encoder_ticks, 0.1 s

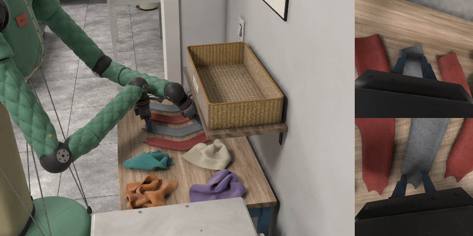R joints 25 17 -58 104 22 -95 50, 602 65 797, 16 3 -99, 19 -98 0, 38. L joints 27 19 -45 89 1 -73 55, 847 101 799, 59 11 -80, 19 -98 0, 38. Torso joints 857. Base. Camera 861 -1635 1871, -6 85 -52, 100 6 -3
2329,2239,1383,3230,2302,962,2612,38,2352,2262,1541,3056,2064,1222,2677,38,857,0,0,2048

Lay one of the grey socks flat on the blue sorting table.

2329,2238,1383,3228,2302,962,2611,33,2351,2262,1541,3055,2064,1224,2677,33,857,0,0,2048
